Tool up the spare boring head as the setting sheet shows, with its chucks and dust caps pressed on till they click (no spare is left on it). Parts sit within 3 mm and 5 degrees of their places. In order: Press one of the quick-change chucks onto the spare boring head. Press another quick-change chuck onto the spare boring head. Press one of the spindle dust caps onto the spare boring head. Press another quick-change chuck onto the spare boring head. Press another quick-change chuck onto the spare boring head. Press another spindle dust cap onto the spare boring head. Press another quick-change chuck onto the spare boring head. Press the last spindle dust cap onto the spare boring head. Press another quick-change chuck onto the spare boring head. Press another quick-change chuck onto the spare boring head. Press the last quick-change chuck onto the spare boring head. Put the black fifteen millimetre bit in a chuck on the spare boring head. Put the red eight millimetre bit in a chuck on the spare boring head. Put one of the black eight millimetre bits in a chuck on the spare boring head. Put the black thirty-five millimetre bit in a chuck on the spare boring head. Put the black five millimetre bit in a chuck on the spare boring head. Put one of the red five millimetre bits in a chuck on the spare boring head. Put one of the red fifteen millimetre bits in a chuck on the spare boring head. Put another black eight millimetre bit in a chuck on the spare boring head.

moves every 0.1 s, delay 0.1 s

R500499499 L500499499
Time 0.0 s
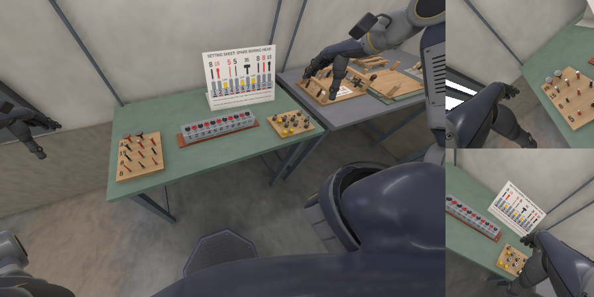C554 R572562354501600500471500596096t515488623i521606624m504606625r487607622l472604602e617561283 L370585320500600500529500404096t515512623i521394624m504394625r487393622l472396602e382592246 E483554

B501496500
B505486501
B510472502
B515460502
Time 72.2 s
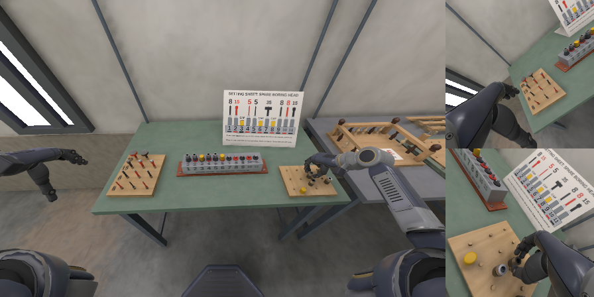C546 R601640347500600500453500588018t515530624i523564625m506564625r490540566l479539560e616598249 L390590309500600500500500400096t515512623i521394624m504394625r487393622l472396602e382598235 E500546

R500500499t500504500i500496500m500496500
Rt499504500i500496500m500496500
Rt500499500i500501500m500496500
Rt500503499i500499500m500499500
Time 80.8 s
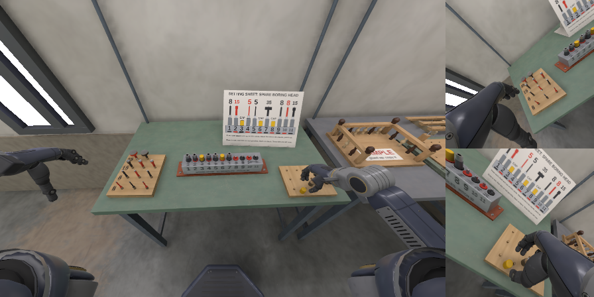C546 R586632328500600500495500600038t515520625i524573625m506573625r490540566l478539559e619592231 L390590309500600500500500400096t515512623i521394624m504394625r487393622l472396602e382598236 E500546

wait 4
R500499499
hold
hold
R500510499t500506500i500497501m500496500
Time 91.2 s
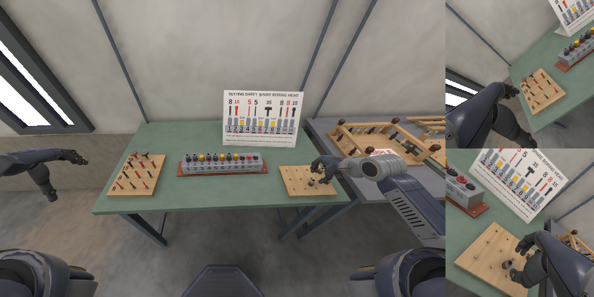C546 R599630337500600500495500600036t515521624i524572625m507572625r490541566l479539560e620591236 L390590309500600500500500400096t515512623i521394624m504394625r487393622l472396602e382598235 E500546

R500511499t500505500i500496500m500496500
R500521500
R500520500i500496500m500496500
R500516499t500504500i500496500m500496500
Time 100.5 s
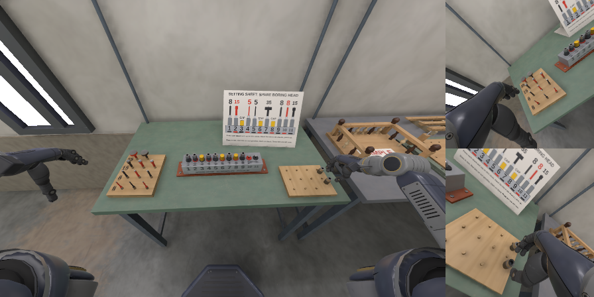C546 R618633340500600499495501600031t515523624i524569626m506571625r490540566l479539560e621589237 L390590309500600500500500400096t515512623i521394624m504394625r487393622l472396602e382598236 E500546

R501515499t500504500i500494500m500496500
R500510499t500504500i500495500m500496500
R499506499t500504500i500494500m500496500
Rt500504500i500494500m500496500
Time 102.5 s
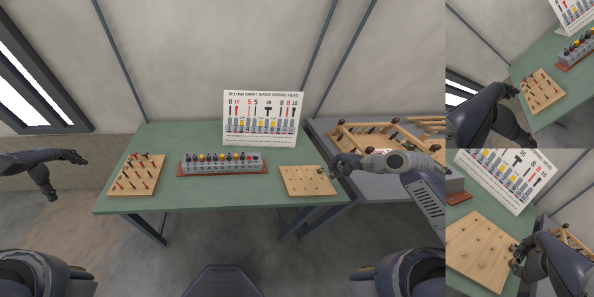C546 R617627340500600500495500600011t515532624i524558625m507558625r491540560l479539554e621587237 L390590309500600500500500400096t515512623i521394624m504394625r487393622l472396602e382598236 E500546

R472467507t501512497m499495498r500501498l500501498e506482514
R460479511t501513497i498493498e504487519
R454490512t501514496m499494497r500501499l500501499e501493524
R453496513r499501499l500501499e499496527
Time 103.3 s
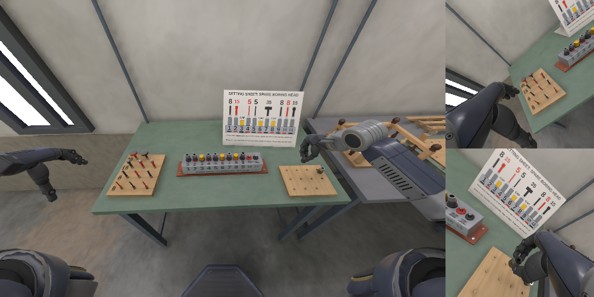C546 R582614351500600500495500600009t515533624i524557625m506557624r490542556l478541551e623577256 L390589309500600500500500400096t515512623i521394624m504394625r487393622l472396602e382598235 E500546

R452500513e488497538
R452500513e485497539
R453499513e482497539
R453499513e479496539
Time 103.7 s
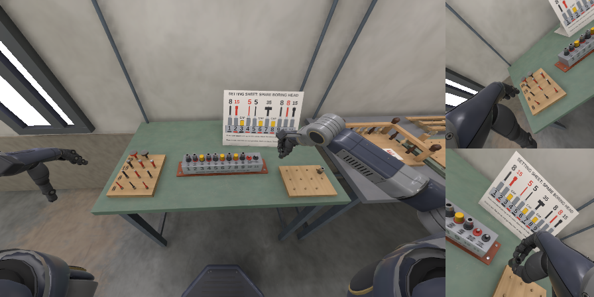C546 R561614357500600500495500600010t515533624i524557625m506558625r490543556l478542551e618576273 L390590308500600500500500400096t515512623i521394624m504394625r487393622l472396602e382598235 E500546

R453499513e475495539
R454500512e473496536
R460501510e474498530
R468502508e476500524
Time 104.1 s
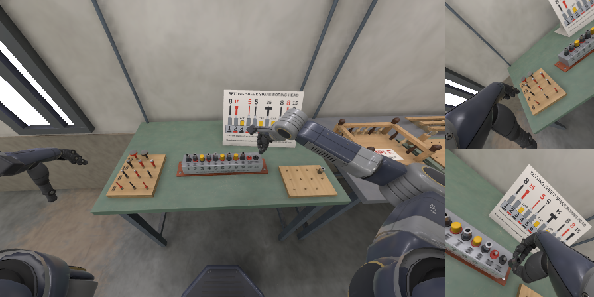C546 R540614363500600500495500600010t515533624i524557625m506558625r490543556l478542551e607574290 L390590308500600500500500400096t515512623i521394624m504394625r487393622l472396602e382598235 E500546

R479503505e484500515
R488504503
R495502501
hold
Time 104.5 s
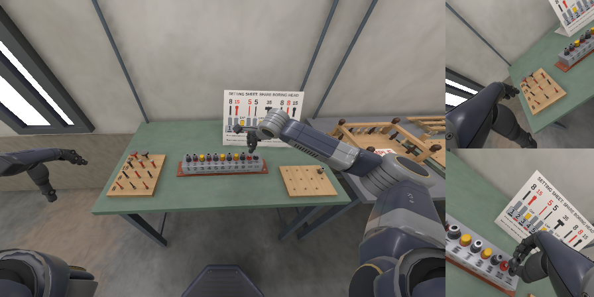C546 R531616366500600500495500600010t515533624i524557625m506558625r490543556l478542551e600574297 L390590308500600500500500400096t515512623i521394624m504394625r487393622l472396602e382598235 E500546

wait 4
R502500499
hold
hold
hold
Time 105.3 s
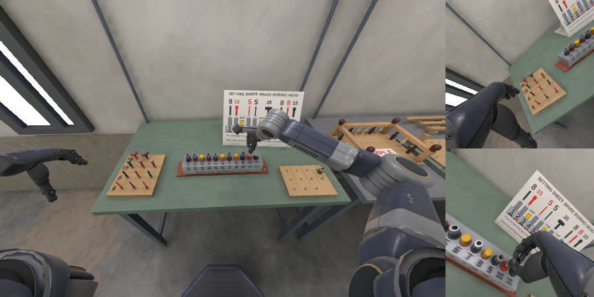C546 R531616366500600500495500600010t515533624i524557625m506558625r490543556l478542551e600575297 L390590308500600500500500400096t515512623i521394624m504394625r487393622l472396602e382598235 E500546

R500506498
R500513498
R500513499
R501510499
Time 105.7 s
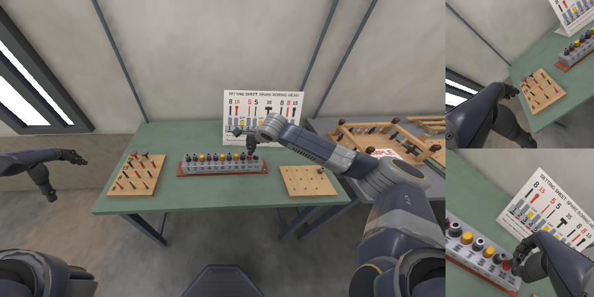C546 R531620366500600500495500600010t515533624i524557625m506558625r490543556l478542551e600576297 L390590308500600500500500400096t515512623i521394624m504394625r487393622l472396602e382598235 E500546

R501508499
R501507499
R501509499
R501510499
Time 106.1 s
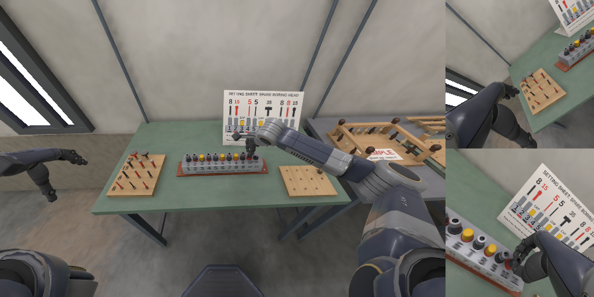C546 R531624366500600500495500600010t515533624i524557625m506558625r490543556l478542551e599579296 L390590308500600500500500400096t515512623i521394624m504394625r487393622l472396602e382598235 E500546

R501511499
R501511499t499508497i498495498e499502500
R501511498t499510497i498494498
Rt500512496
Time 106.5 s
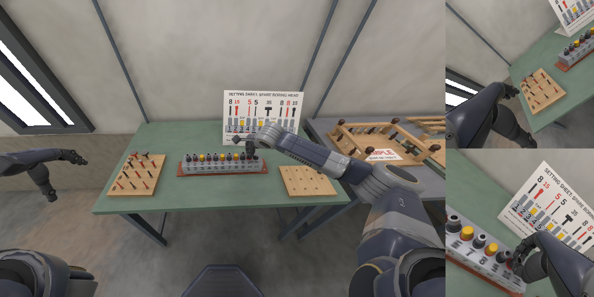C546 R531627367500600501495499600009t514532624i524557625m506557623r490543556l478542551e599580296 L390590309500600500500500400096t515512623i521394624m504394625r487393622l472396602e382598236 E500546

Rt500514496i499494498
Rm501498501
R501508497t502511497i499496499m500497500
R501504498t501504499i499499500m500499500
R501499499t500499500i500501500m500501500
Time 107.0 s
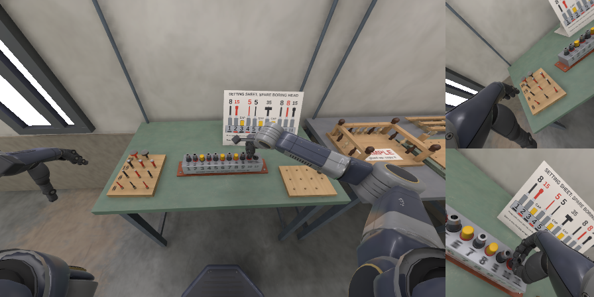C546 R531627367500600501495499600009t514532624i524556625m506556623r490543556l478542551e599580296 L390590309500600500500500400096t515512623i521394624m504394625r487393622l472396602e383598236 E500546

R501494499t500498500i500502500m500502500
R503487499t500497500i500503500m500504500
R511479497t500496500i500504500m500504500
R521476495t500491500i500512500m500511501r500498503l501498503
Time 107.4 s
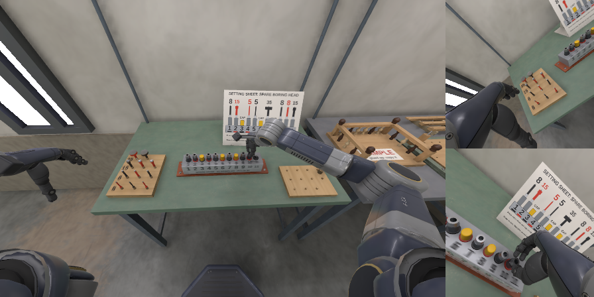C546 R532623366500600500495500600016t514528624i524559625m506559623r490543556l478542551e600579296 L390590308500600500500500400096t515512623i521394624m504394625r487393622l472396602e382598235 E500546

R534484494t501493500i500511500m500511502r500499503l500499503e521492482
R544494493t501496500i500508500r500498506l500499504e526496473
R549499492i500504500m501504501r500499504l500499502e526501468
R549501492l501498504e523503467
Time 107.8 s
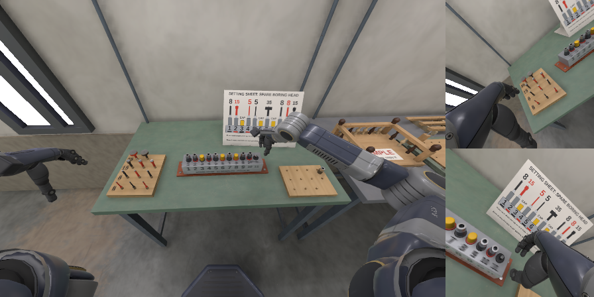C546 R548617363500600500495500600034t515521624i524571625m506571625r490541561l478541555e609576288 L390590308500600500500500400096t515512623i521394624m504394625r487393622l472396602e382598235 E500546

R549501491r500500502l501499504e520503467
R549501491r500500502l501499503e517503467
R549501492r500500502e514503469
R549502492r500500502l500500501e512502470
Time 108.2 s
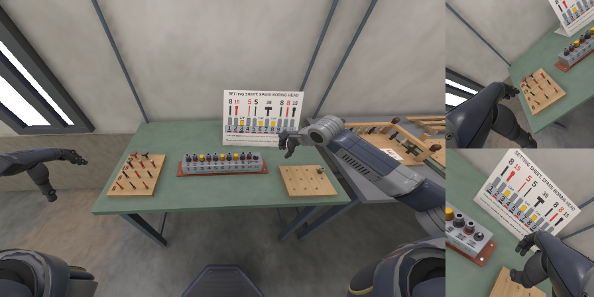C546 R570618360500600500495500600036t515521624i524572625m507572625r490541564l479539559e618577273 L390590308500600500500500400096t515512623i521394624m504394625r487393622l472396602e382598235 E500546

R549502492e509504472
R549501492e507503474
R549501492e506501477
R549502492e504502480
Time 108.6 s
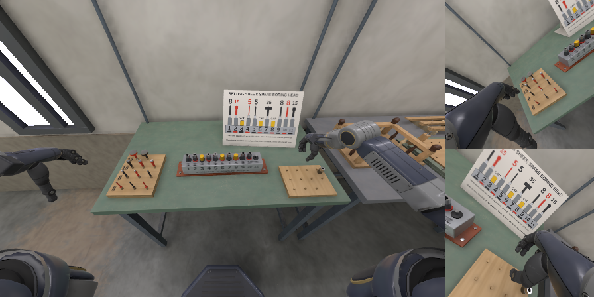C546 R592619357500600500495500600036t515521624i524572625m507572625r490541565l478539560e622579260 L390590308500600500500500400096t515512623i521394624m504394625r487393622l472396602e382598235 E500546

R548504492e503502482
R545508492
R535517494
R522524496
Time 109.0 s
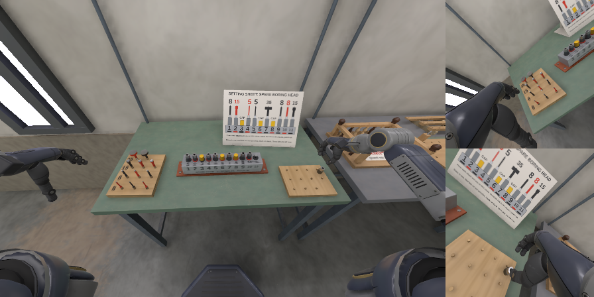C546 R612622354500600500495500600036t515521624i524572625m507572625r490541565l478539560e623580252 L390589309500600500500500400096t515512623i521394624m504394625r487393622l472396602e382598235 E500546

R510522497
R503516498
R500509499
hold
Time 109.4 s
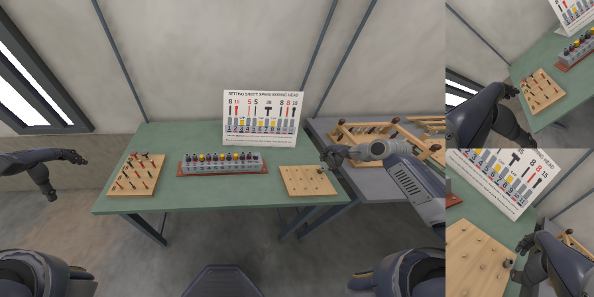C546 R617631353500600500495500600036t515521624i524572625m507572625r490541565l478539560e622585250 L390589309500600500500500400096t515512623i521394624m504394625r487393622l472396602e382598235 E500546

hold
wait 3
R499499499
hold
R499499499
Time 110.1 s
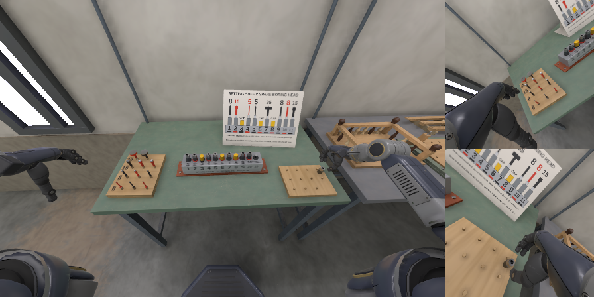C546 R616631353500600500495500600036t515521624i524572625m507572625r490541565l478539560e622586250 L390589309500600500500500400096t515512623i521394624m504394625r487393622l472396602e382598235 E500546

hold
hold
R500507501t500504500i500497500m500497500e499501501
R501516502t500505500i500496500m500496500e498504502
R501518501t500505500m500496500
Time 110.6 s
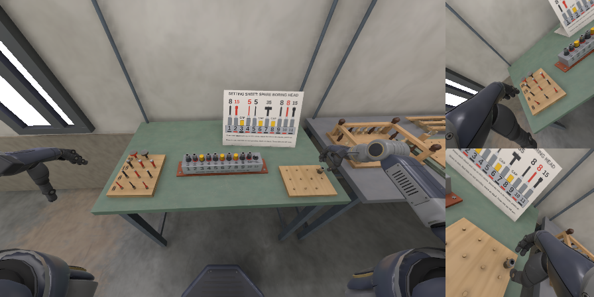C546 R616632353500600500495500600034t515522624i524572625m507571625r490541565l478539560e622586250 L390590309500600500500500400096t515512623i521394624m504394625r487393622l472396602e382598235 E500546

R500515499t500504500i500496500m500496500
R500510499t500504500i500496500m500496500
R500506499t500504500m500496500
Rt500504500i500496500m500496500
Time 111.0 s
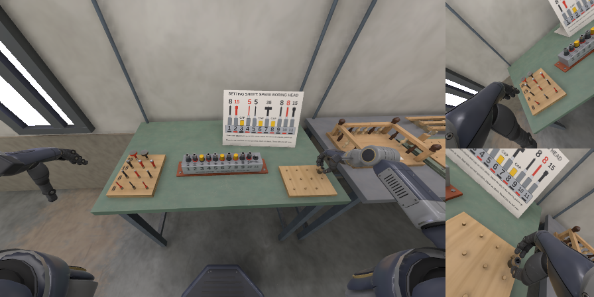C546 R616639354500600500495500600023t515528624i524566625m507566625r490541565l478539560e620589250 L390590308500600500500500400096t515512623i521394624m504394625r487393622l472396602e382598235 E500546

Rt500504500i500496500m500496500
Rt500504500i500496500m500496500
Rt500504500i500496500m500496500
Rt500499500i500496500m500498500
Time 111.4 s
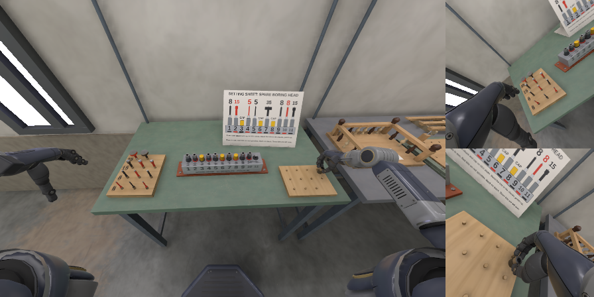C546 R616640354500600500495500600014t515532625i524562625m507561625r490541565l478539560e620589250 L390590309500600500500500400096t515512623i521394624m504394625r487393622l472396602e382598235 E500546

Ri500496500m500501500
Rt500503499i500501500m500499500
Rt501510498i499499500m499497499l500500499
Rt501514497i499497499m499494498r500500497l501500497
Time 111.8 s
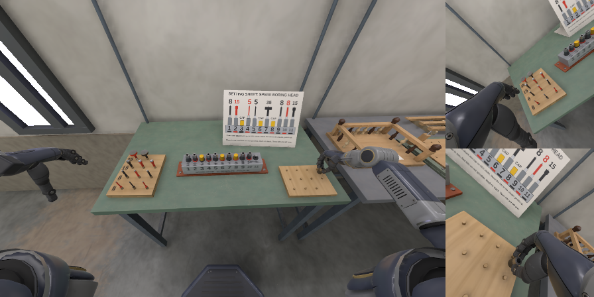C546 R616640354500600500495500600013t515531625i524559625m507560625r490541565l478539560e620589250 L390590309500600500500500400096t515512623i521394624m504394625r487393622l472396602e382598235 E500546

Rt500507498i499497499m500496499
R500498499t500507498i499496498m500495498r500500497l501501497
R500493499t500509497i499495498m500494497r500500497l501501497
R500484499
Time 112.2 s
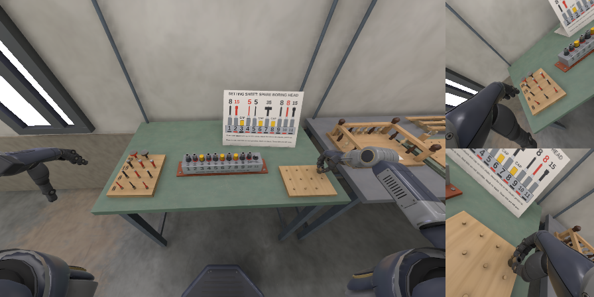C546 R616640354500600500495500600010t516534624i523560625m506559626r490541563l479539556e620589250 L390590309500600500500500400096t515512623i521394624m504394625r487393622l472396602e382598235 E500546

R500473499t500510497m500495498r500500497l500500498
R499465499l500500498e506482502
R493459500r500501497l500500498e507477503
R485457501t500512496i499495498m500494497l500501498e506478506
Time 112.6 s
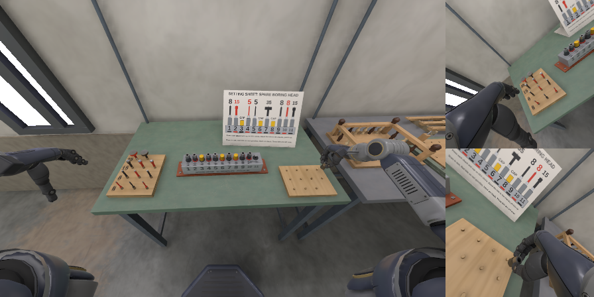C546 R616629354500600500495500600010t516534624i523559625m506559625r490541559l479540553e622584250 L390590308500600500500500400096t515512623i521394624m504394625r487393622l472396602e382598235 E500546

R471466504t500513496i499494498m500493497e503484510
R460478506r499501498e501486514
R453489507l500501499
R452496506r500501499
